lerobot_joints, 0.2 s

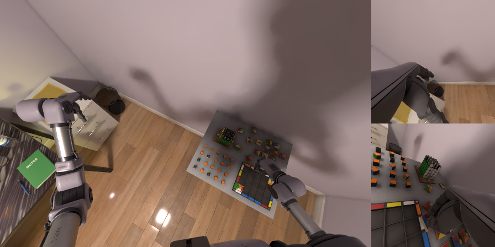R joints -44 36 100 33 -17 -2, 215 -443 65, 1 0 -100, 99 15 1, 4, tips 14 35 124, 21 54 126, 5 55 125, -12 42 56, -28 40 50. L joints 25 25 93 25 -81 1, 592 424 338, 0 0 -100, -100 0 0, 96, tips 15 12 123, 26 -105 124, 5 -106 125, -16 -106 122, -40 -102 103. Torso joints 719. Base. Camera 215 -8 946, 36 -5 -93, -14 -99 0
{"right_j1.pos": -44.2, "right_j2.pos": 36.1, "right_j3.pos": 100.5, "right_j4.pos": 32.5, "right_j5.pos": -17.1, "right_j6.pos": -2.1, "right_grip.pos": 4, "right_thumb_x.pos": 14.4, "right_thumb_y.pos": 35.5, "right_thumb_z.pos": 124.4, "right_index_x.pos": 21.0, "right_index_y.pos": 54.3, "right_index_z.pos": 126.0, "right_middle_x.pos": 5.0, "right_middle_y.pos": 54.6, "right_middle_z.pos": 125.5, "right_ring_x.pos": -11.7, "right_ring_y.pos": 42.5, "right_ring_z.pos": 55.8, "right_little_x.pos": -27.7, "right_little_y.pos": 40.0, "right_little_z.pos": 50.5, "left_j1.pos": 25.3, "left_j2.pos": 25.2, "left_j3.pos": 92.5, "left_j4.pos": 25.0, "left_j5.pos": -80.6, "left_j6.pos": 1.1, "left_grip.pos": 100, "left_thumb_x.pos": 15.0, "left_thumb_y.pos": 12.0, "left_thumb_z.pos": 123.1, "left_index_x.pos": 25.9, "left_index_y.pos": -105.4, "left_index_z.pos": 124.4, "left_middle_x.pos": 5.0, "left_middle_y.pos": -106.2, "left_middle_z.pos": 125.3, "left_ring_x.pos": -16.1, "left_ring_y.pos": -106.4, "left_ring_z.pos": 121.7, "left_little_x.pos": -39.7, "left_little_y.pos": -102.0, "left_little_z.pos": 103.2, "t1.pos": 718.9, "forward.pos": 0.0, "left.pos": 0.0, "turn_left.pos": 0.0}

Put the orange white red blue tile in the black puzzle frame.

{"right_j1.pos": -42.6, "right_j2.pos": 41.7, "right_j3.pos": 102.0, "right_j4.pos": 62.1, "right_j5.pos": -22.8, "right_j6.pos": -37.1, "right_grip.pos": 0, "right_thumb_x.pos": 15.8, "right_thumb_y.pos": 45.2, "right_thumb_z.pos": 121.2, "right_index_x.pos": 21.1, "right_index_y.pos": 48.8, "right_index_z.pos": 124.1, "right_middle_x.pos": 5.0, "right_middle_y.pos": 51.1, "right_middle_z.pos": 123.6, "right_ring_x.pos": -11.6, "right_ring_y.pos": 42.7, "right_ring_z.pos": 55.6, "right_little_x.pos": -27.3, "right_little_y.pos": 39.5, "right_little_z.pos": 50.9, "left_j1.pos": 25.4, "left_j2.pos": 25.3, "left_j3.pos": 92.5, "left_j4.pos": 25.0, "left_j5.pos": -80.6, "left_j6.pos": 1.1, "left_grip.pos": 100, "left_thumb_x.pos": 15.0, "left_thumb_y.pos": 12.0, "left_thumb_z.pos": 123.1, "left_index_x.pos": 25.9, "left_index_y.pos": -105.4, "left_index_z.pos": 124.4, "left_middle_x.pos": 5.0, "left_middle_y.pos": -106.2, "left_middle_z.pos": 125.3, "left_ring_x.pos": -16.1, "left_ring_y.pos": -106.4, "left_ring_z.pos": 121.7, "left_little_x.pos": -39.7, "left_little_y.pos": -102.0, "left_little_z.pos": 103.2, "t1.pos": 718.9, "forward.pos": 0.0, "left.pos": 0.0, "turn_left.pos": 0.0}
